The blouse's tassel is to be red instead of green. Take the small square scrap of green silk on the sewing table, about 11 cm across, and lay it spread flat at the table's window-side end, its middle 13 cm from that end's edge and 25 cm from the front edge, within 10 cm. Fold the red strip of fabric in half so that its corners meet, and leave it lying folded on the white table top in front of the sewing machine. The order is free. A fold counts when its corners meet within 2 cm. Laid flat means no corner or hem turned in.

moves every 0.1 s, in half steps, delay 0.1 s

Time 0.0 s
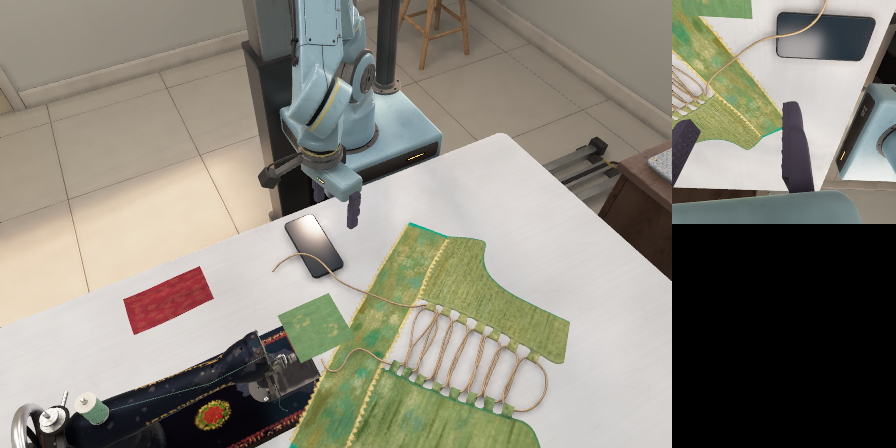C551 R489665398496600496433500575072e490568467

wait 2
Re490502501
hold
Re483502499
hold
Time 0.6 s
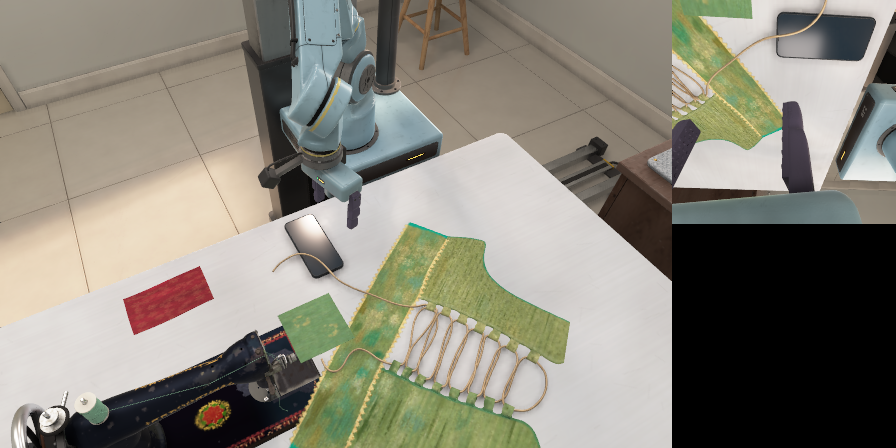C551 R489665398496600496433500575072e489568467

Re480502499
R490504498500498503500
R464510490497496508500
R433520480492492515500
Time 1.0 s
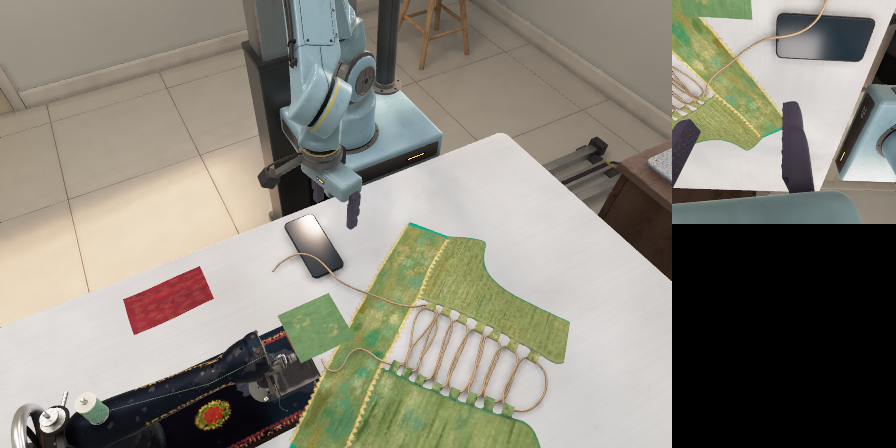C551 R488665398495600496433500574072e485568467

R395530468489488524500e467514479
R374534462486484529500e460518474
R375532460484480528500
R380530460483476526500
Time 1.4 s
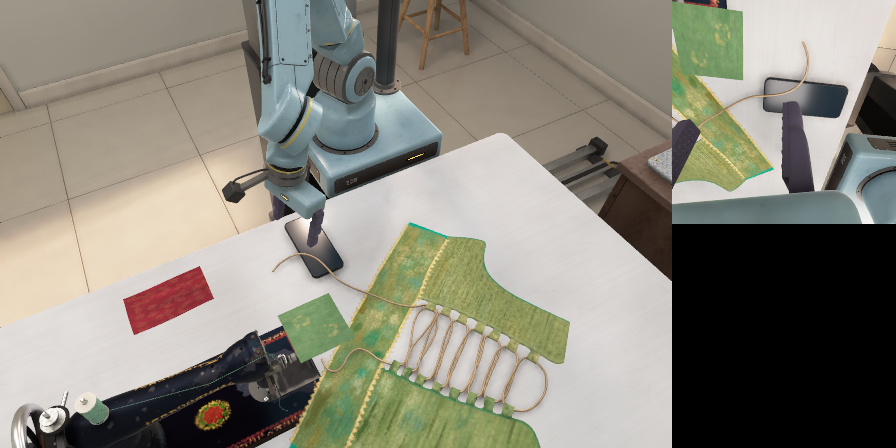C551 R468671391480597488427494569072e479571462

R382530456482470525500
R383530454480464523500
R388530453478458520500
R400530455477452516500e449530479
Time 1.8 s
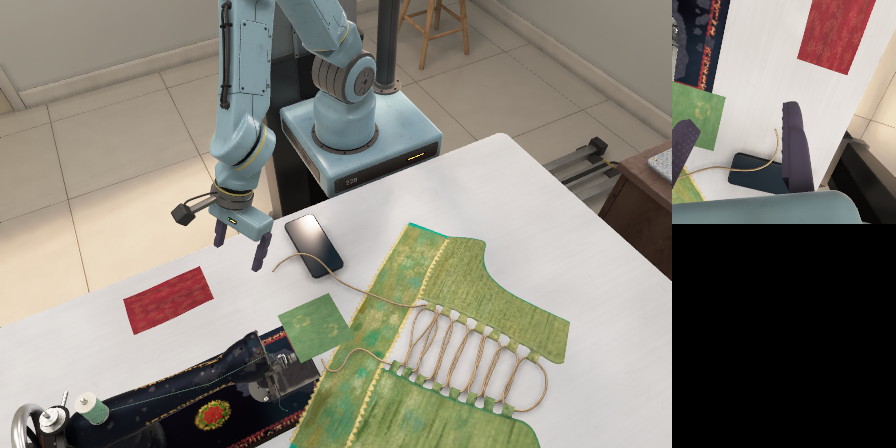C551 R442677382468590470416487552072e470576456

R428528468481454509500e448528487
R450524478486458505500
R457520479486458502500e476524479
R465524485486450496500e465528483
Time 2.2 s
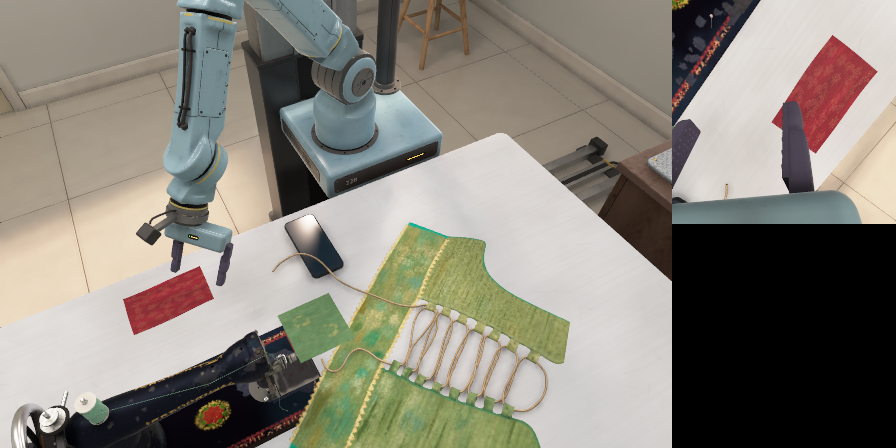C551 R425684375475582448404485523072e460583452

R472526499488440492500e445536493
R482526516491434487500e437538505
R494522529495436483500e440538508
R499516538499446484500
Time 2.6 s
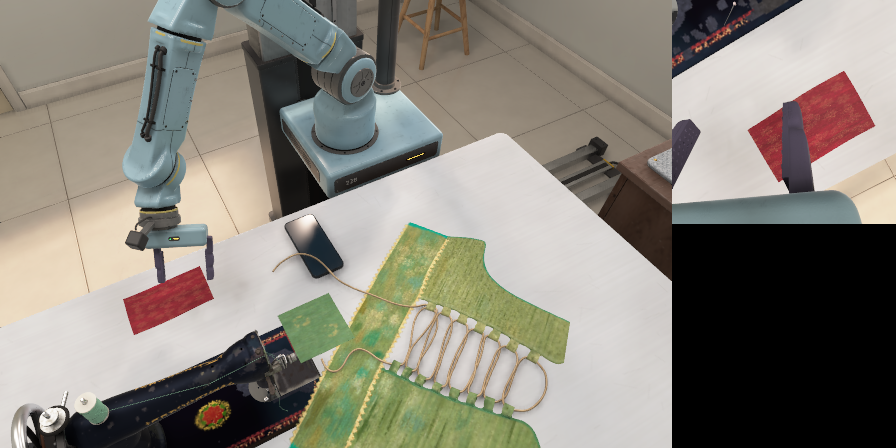C551 R419689374505577437402491481072e450590450

R501508537502460487500
R502504523500476492500
hold
hold
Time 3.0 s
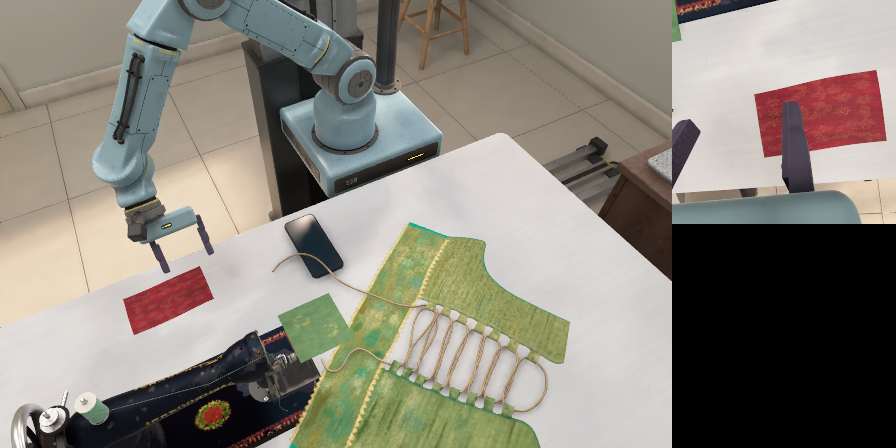C551 R419692382531576443412500452072e442594452

hold
hold
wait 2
R500500497
hold
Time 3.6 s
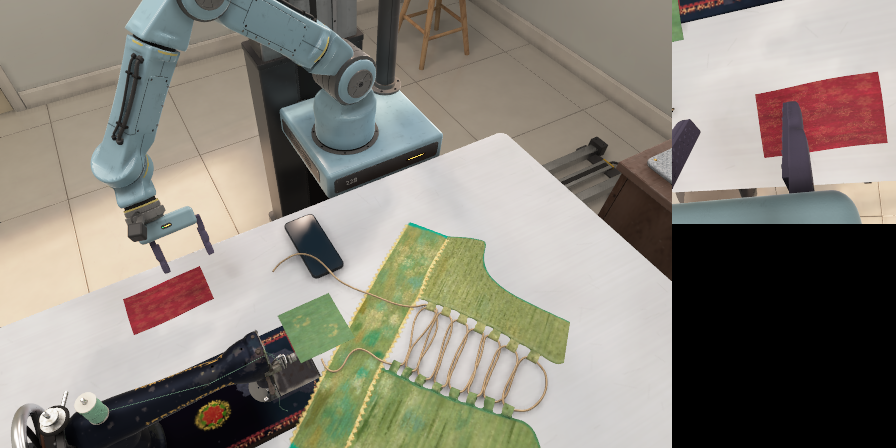C551 R419692382532576443412500452072e442595452

hold
hold
R508532509500500500479
R515564516501498501460
R515574519503498500462
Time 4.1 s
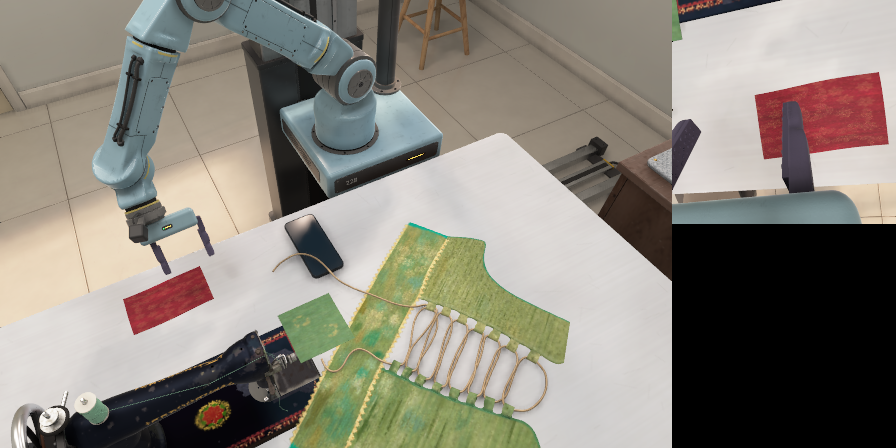C551 R420695382532576443413500452069e441596451

R516572521503500500467
R511558515
R508546509
R504534504
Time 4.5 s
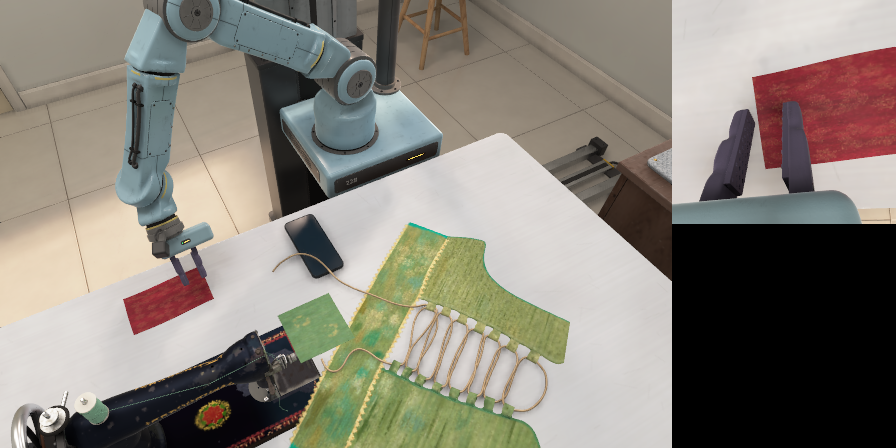C551 R423710386532577444413500451025e435603449

R500526503
R499514501
hold
hold
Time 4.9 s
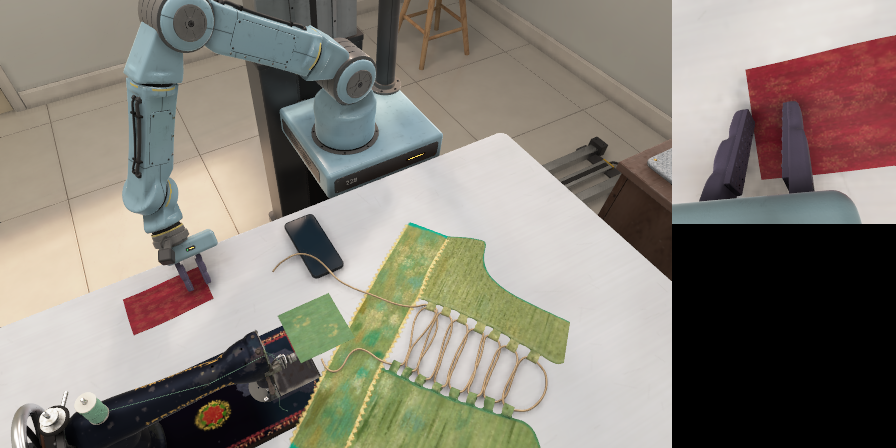C551 R424715386532576444413500451024e433606448

R500506500500500500492
hold
hold
hold
R500506500501500501493
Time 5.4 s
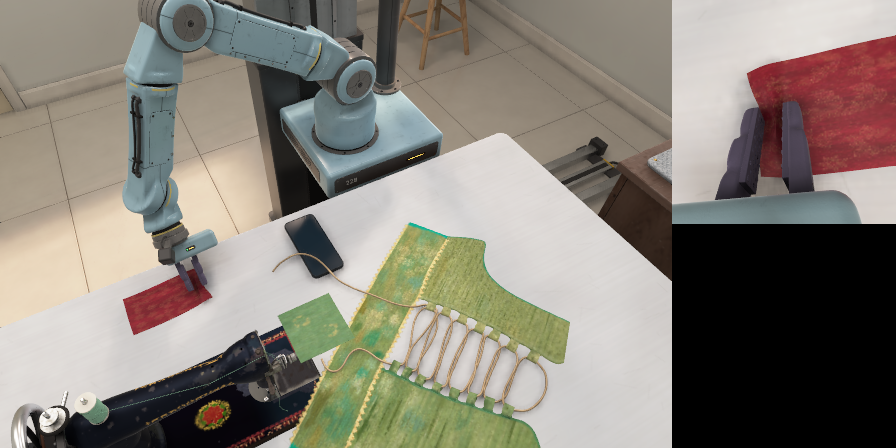C551 R424715386532576444413500451017e432606449

hold
hold
hold
R500506500501500499491
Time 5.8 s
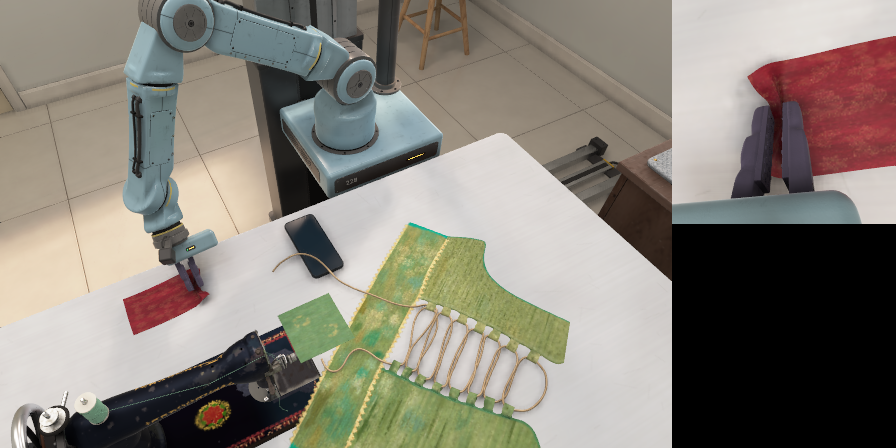C551 R424715386532576444413499451009e432606449

hold
hold
hold
R499500499
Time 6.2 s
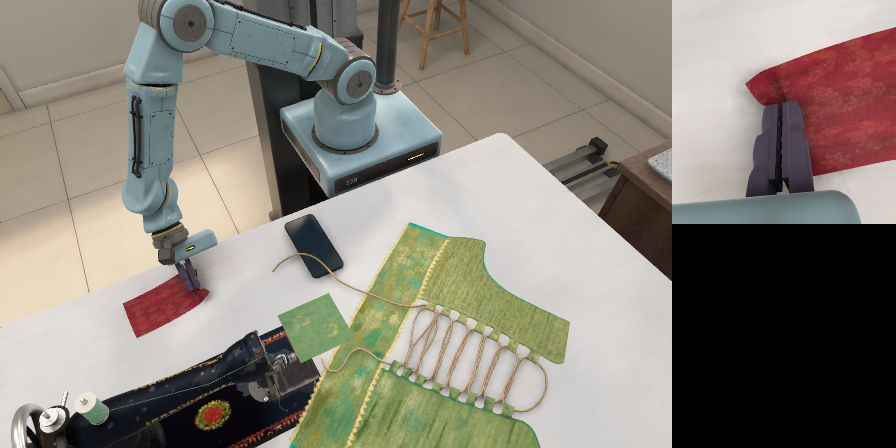C551 R424715386532576444413500451002e432606448

R493470495
R488436492
R485416492
R483416491
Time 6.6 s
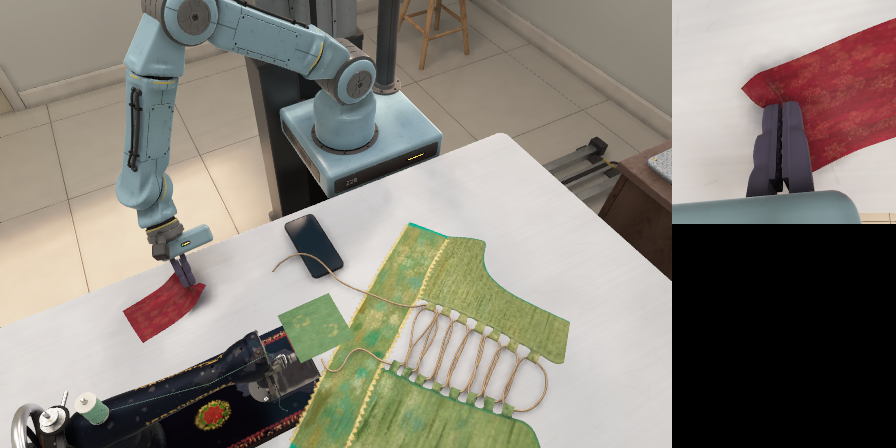C551 R422708386532577444413500451002e436602449

R481414488
R475414485
R468424480e514480512
R459442475
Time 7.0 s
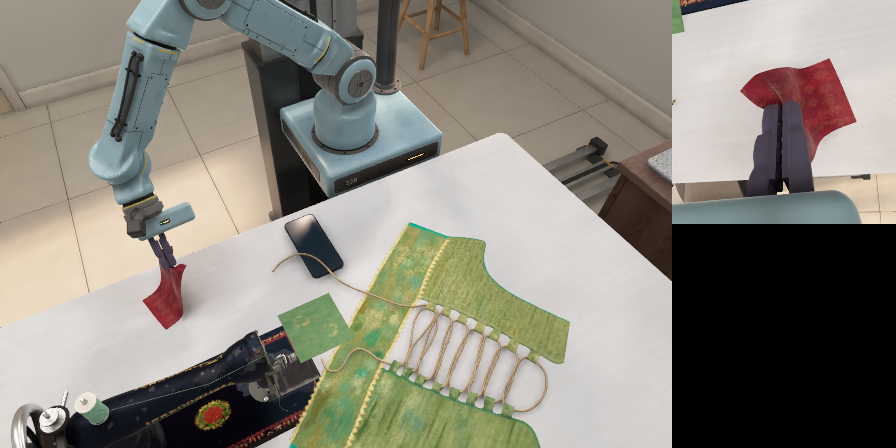C551 R418689383532577444413500451002e444593452

R450486472
R446528468
R448548469
R452552473
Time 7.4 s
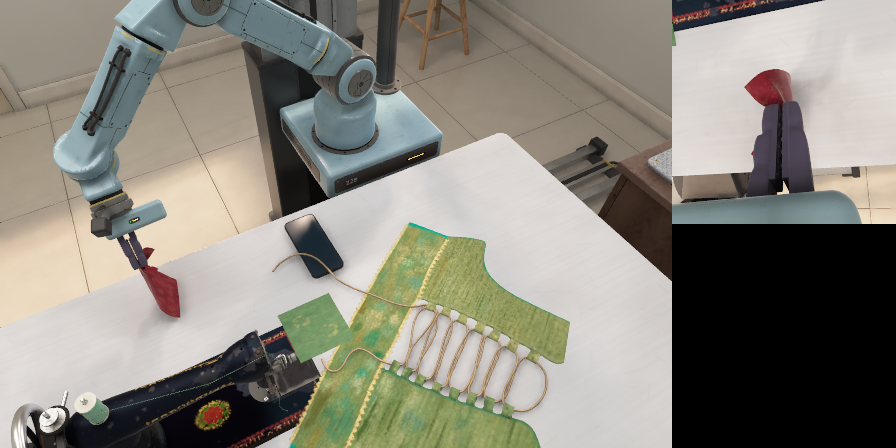C551 R407685377532577445413501451002e440597450

R456552475
R460550477
R475530485
hold
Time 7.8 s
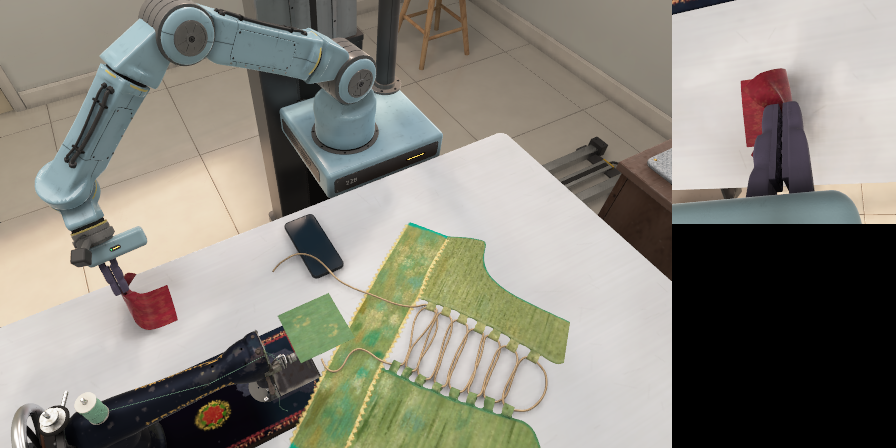C551 R397696372532577445413501451002e432611444

R500500500
hold
hold
hold
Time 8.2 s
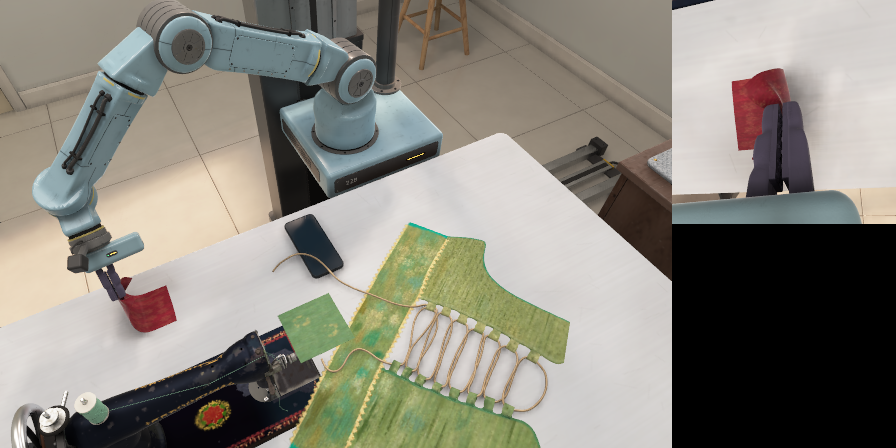C551 R396697371532577444413500451002e431612443

hold
R499500501
hold
hold
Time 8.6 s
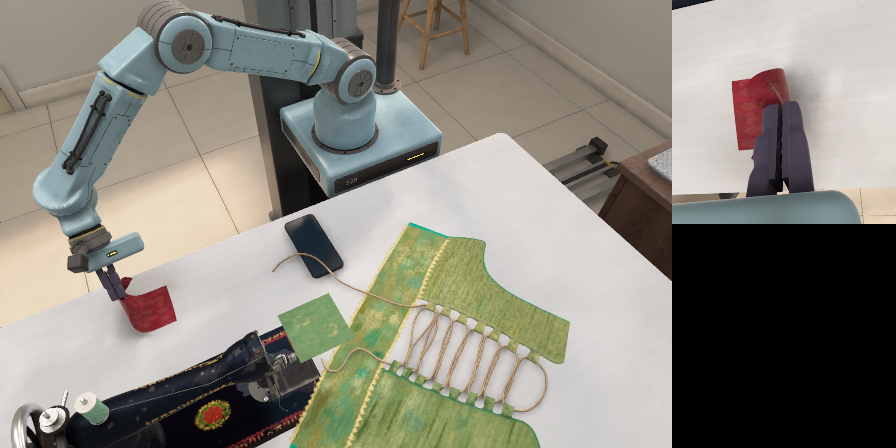C551 R396697371532577444413500451002e431612443

hold
R518522508496506498500
R537542515494512497500
R542548516496510498500
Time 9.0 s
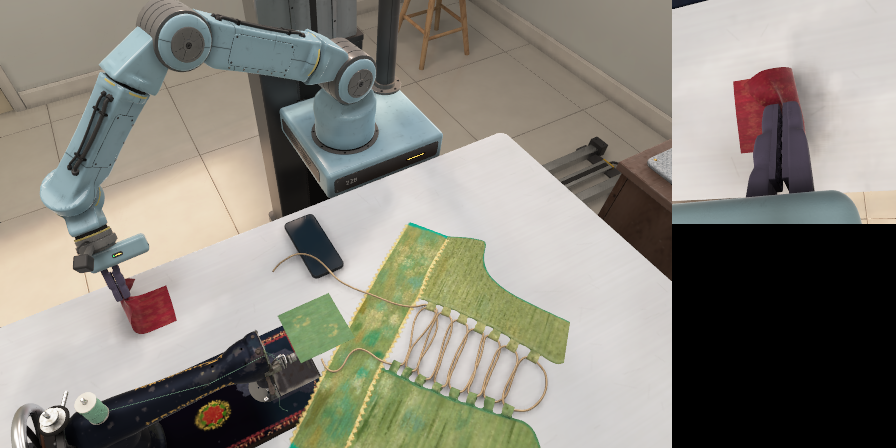C551 R399700372531575442412500453002e431612444

R537548515499506499500
R532544514
R525540513
R517534507e488512505
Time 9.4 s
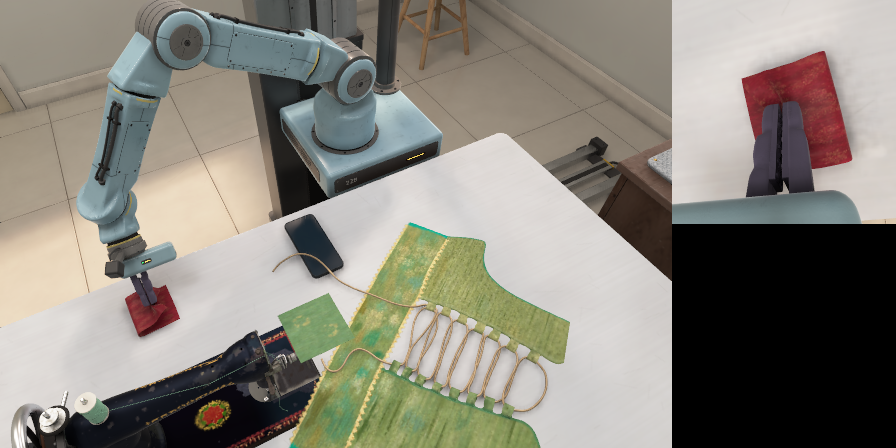C551 R407710375529574440410500457002e430612445

R510526505500500500511
R503514503
hold
hold
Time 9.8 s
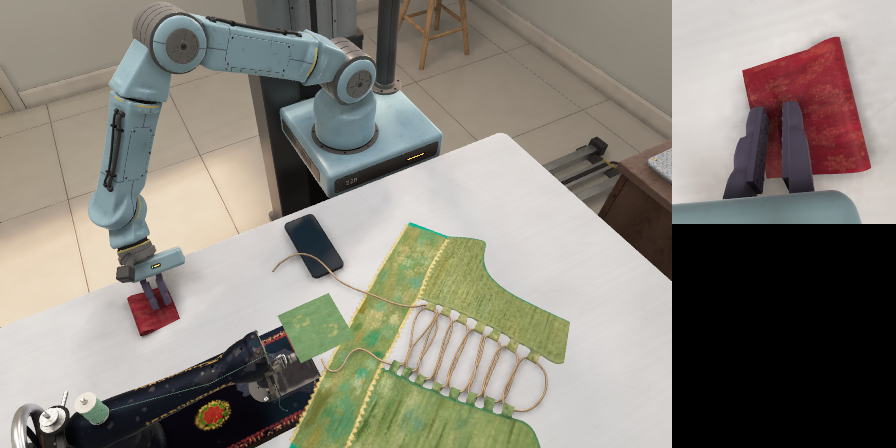C551 R408715376529574440410500457013e428614446

R500502500500500500513
hold
hold
hold
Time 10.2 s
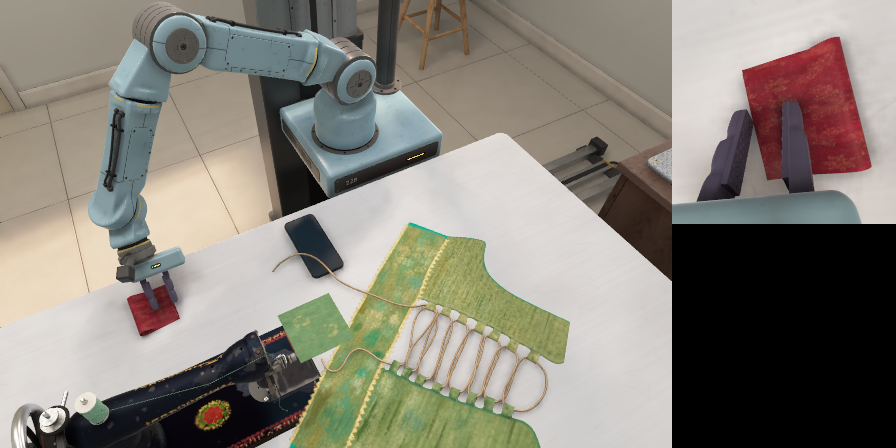C551 R408715376529574440410500457026e428614446

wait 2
R504474499
R516446497
R547438492
R576446488
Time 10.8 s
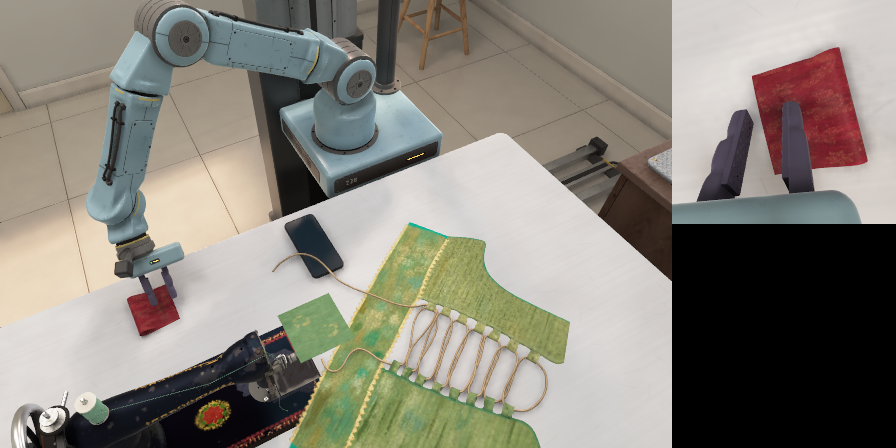C551 R410709376529574440410500457026e431610446

R591450485
R596456486
R598468487501500501500
R604476487501498501500
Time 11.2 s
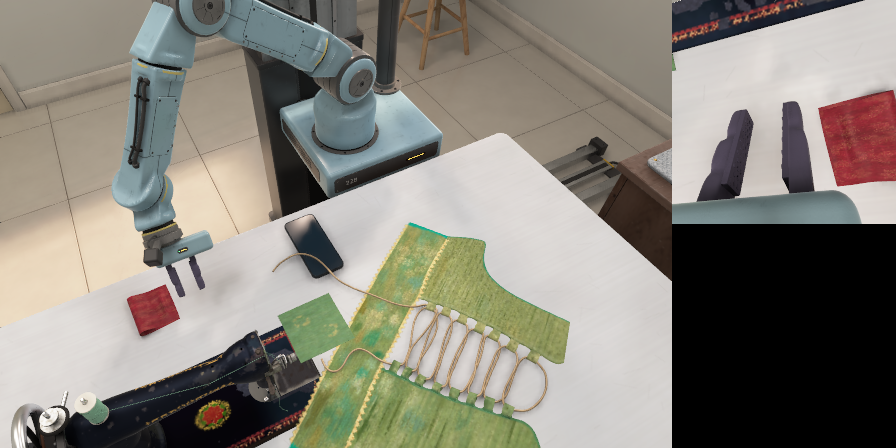C551 R428698373529574439410500457026e442597447

R604486487503498500500
R606492486503498500500e537480493
R604494484e532486493
R606494486501498501500e533486489
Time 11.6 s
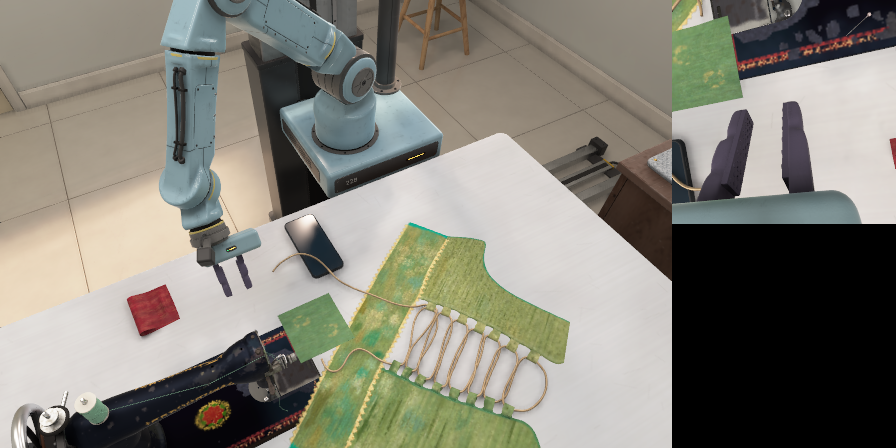C551 R452694370529575441410500456026e452591446

R606494486
R607496484503498500500
R604496487503498500500
R598494487
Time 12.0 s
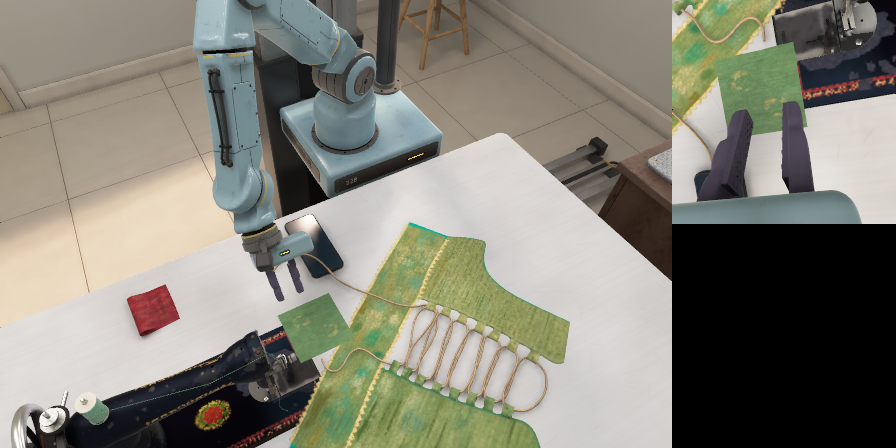C551 R475693366529576442411500455026e460588443

R558496493
R520500498
R500500500500498500500
hold
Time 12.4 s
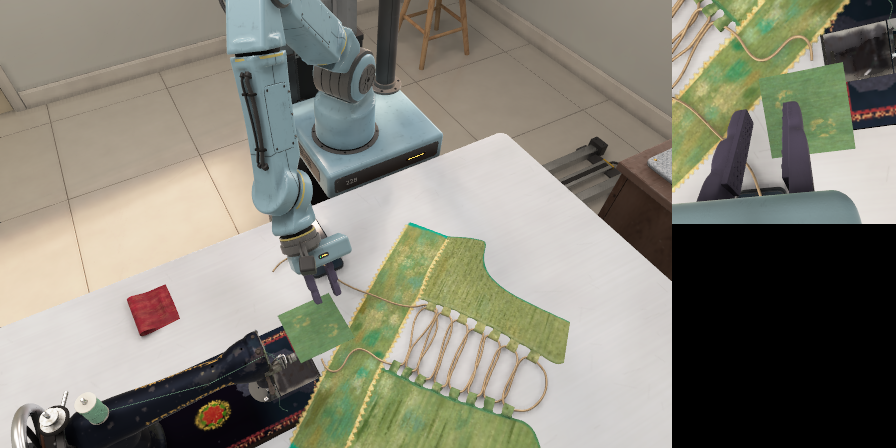C551 R489692364529577443411500455026e469586439

hold
R506532503
R511564506500502500500
R514576506501502501500e544534439
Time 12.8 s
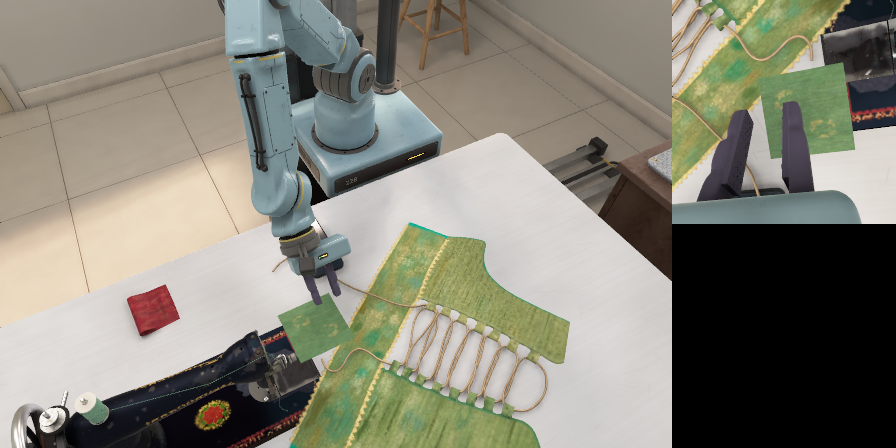C551 R489695364530577443411500454026e470587437

R510570508e548536440
R507556505e545532451
R506542503e536526462
R503530503e524520473
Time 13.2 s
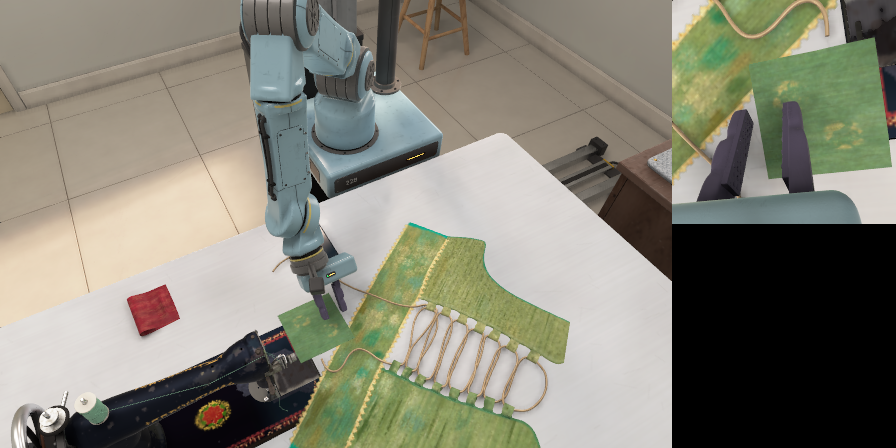C551 R492710366529577443411500455026e479595424

R500524500e517518480
R500514500
hold
hold
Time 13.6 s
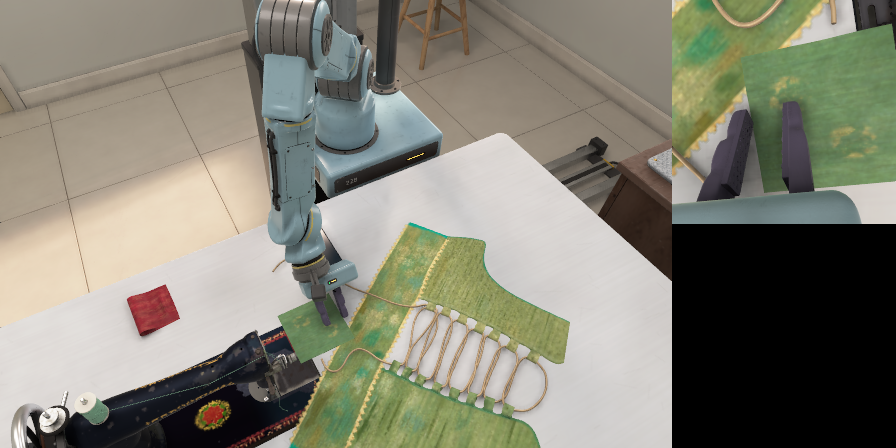C551 R492715366529577443411500455026e483598420

R499506501500500500491
hold
R500506500e512504495
hold
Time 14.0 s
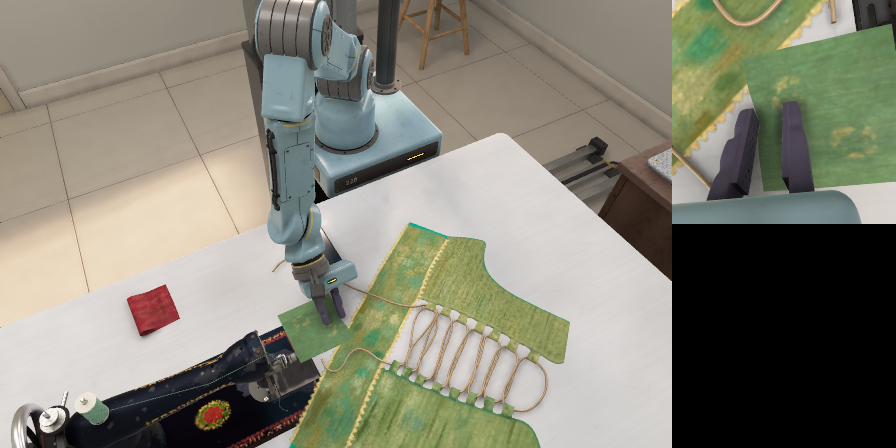C551 R492715366529576442411500455017e483599420

R500506500501500501492
hold
hold
hold
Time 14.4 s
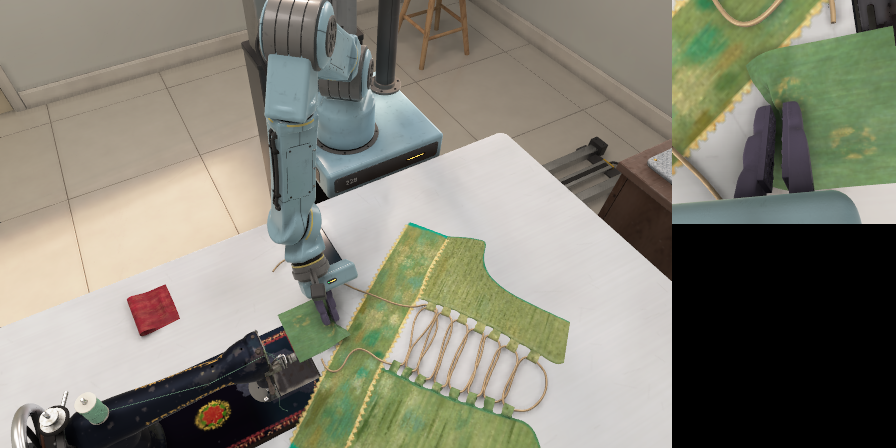C551 R492715366529576442411500455008e484599420

R500506500503502500493
hold
hold
hold
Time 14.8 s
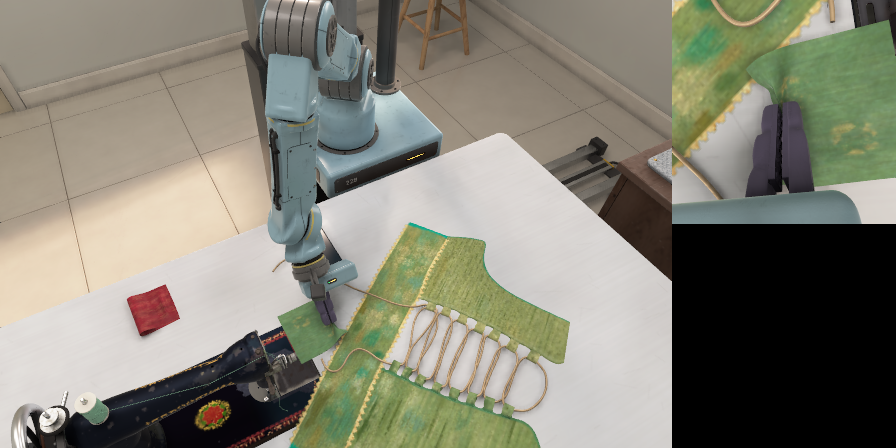C551 R492715366529577443410500455002e485598420

R500500500
R500468500
R503432500
R506412503
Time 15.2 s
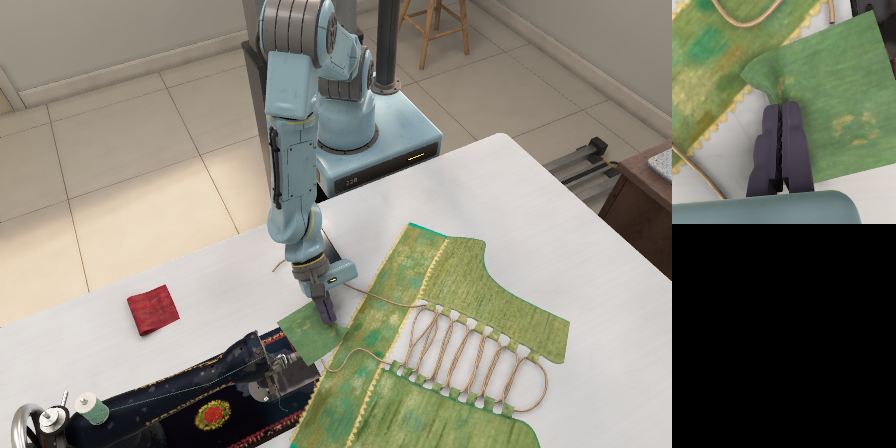C551 R492712366529577443410500455002e485596422

R508412503
R518410508
R525418513
R518450508
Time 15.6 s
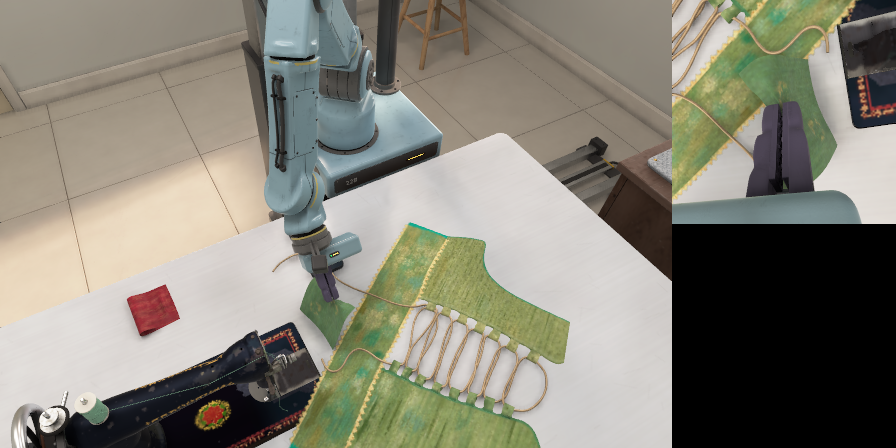C551 R494693367528577443410500456002e486583437

R506484503
hold
R500500500
hold
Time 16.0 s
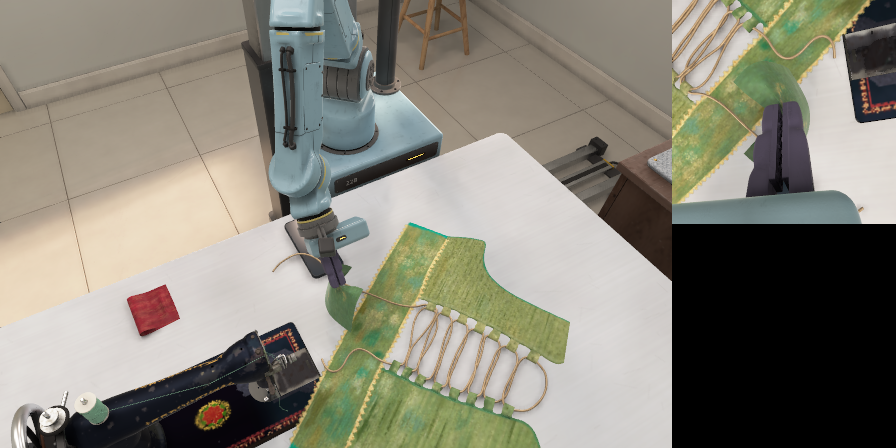C551 R496686368528577443410500456002e487579443

hold
hold
hold
hold
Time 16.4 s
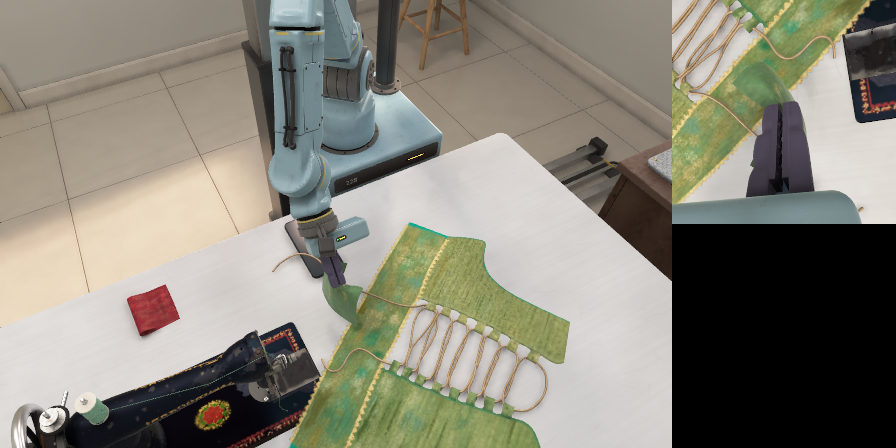C551 R496686368528577443410500456002e487579443

hold
hold
hold
hold
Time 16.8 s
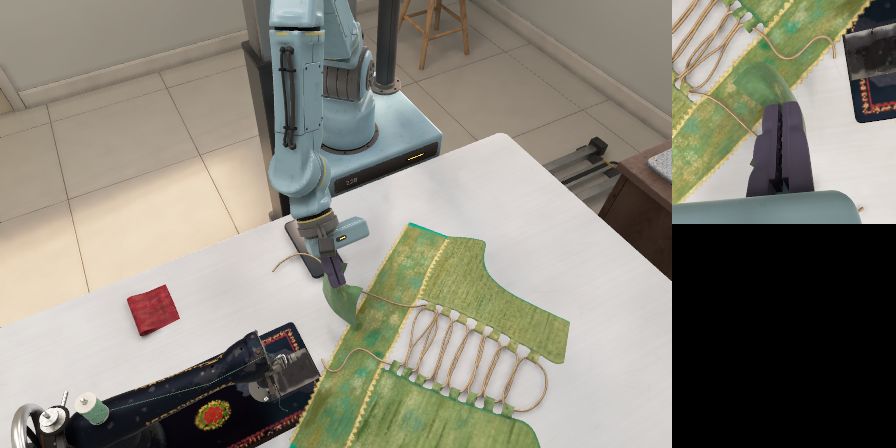C551 R496686368528577443410500456002e487579442

hold
hold
hold
hold
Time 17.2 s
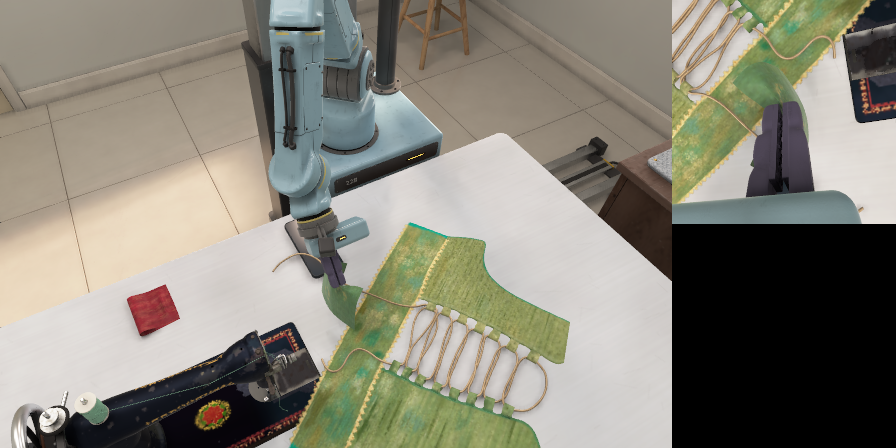C551 R496686368528577443410500456002e487579442

hold
R546500507500492500500
R594500515500486500500
R611500518500486500500
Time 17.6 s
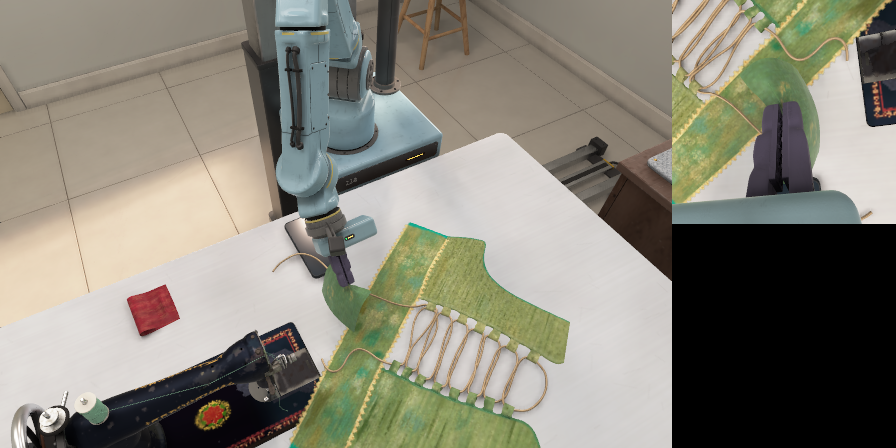C551 R503686369531577444412500452002e488579442

R609500520500486500500
R608502524501486501500
R606500528501484501500
R606500534500484500500e546496507
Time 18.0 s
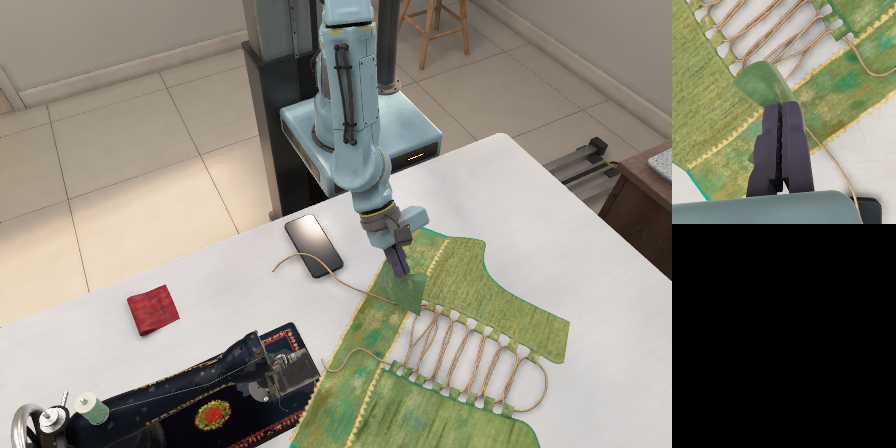C551 R527686374536578448418500443002e500578443

R606500539500486500500
R603500545500486500500
R598500549500484500500
R596502553500484500500
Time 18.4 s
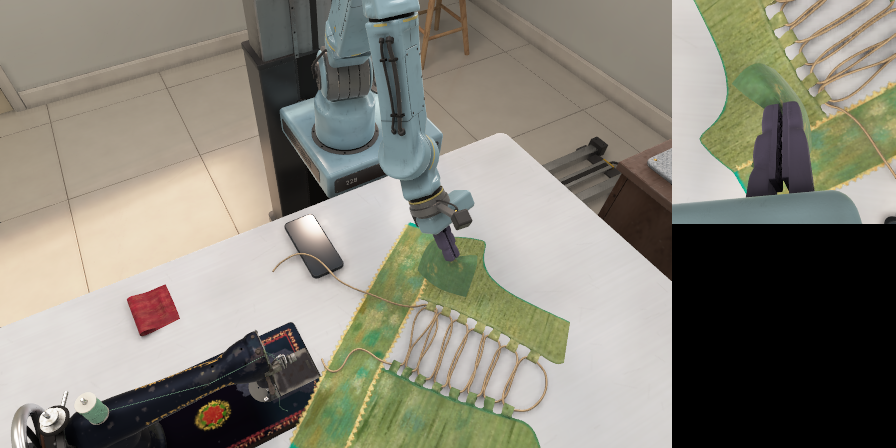C551 R550686383541578453425500434002e512577445

R593504559500484500500
R590506564500486500500
R587508567500486500500
R584510569500484500500
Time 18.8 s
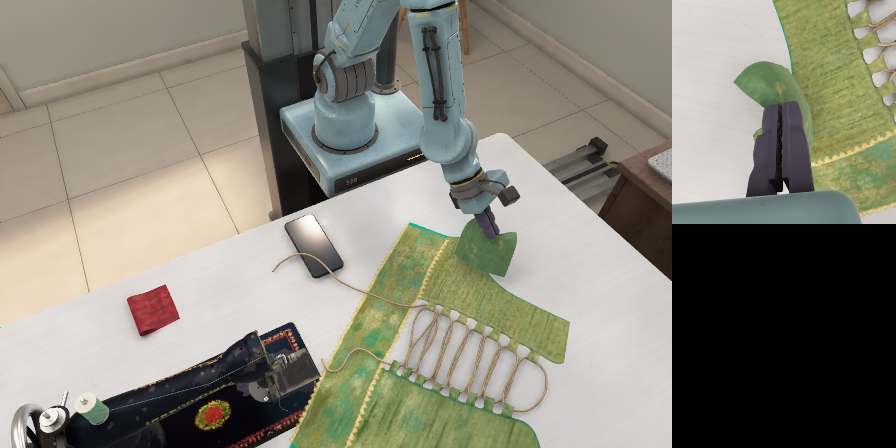C551 R571687396547578458433500426002e525576451

R580512571501486501500
R572520567501490501500e554510524
R559530562500494500500
R547538558e571522528
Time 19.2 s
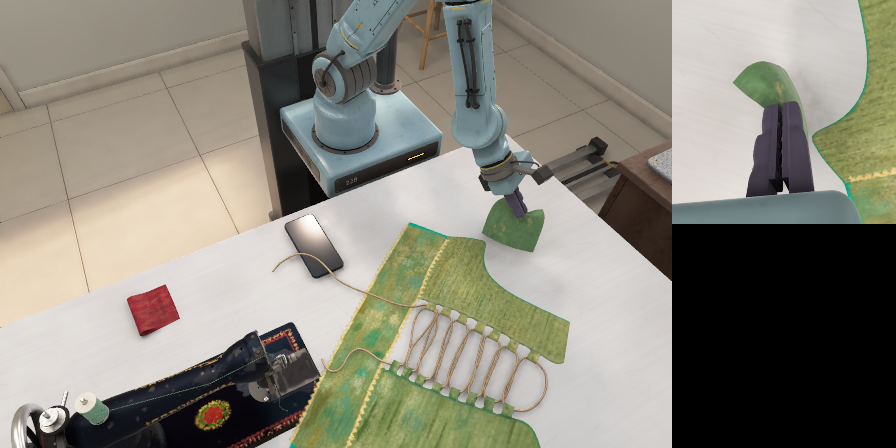C551 R588691411550578462440500420002e537578457

R541542554e577526538
R538544552e580530544
R540544553e581534551
R540544556e581538559
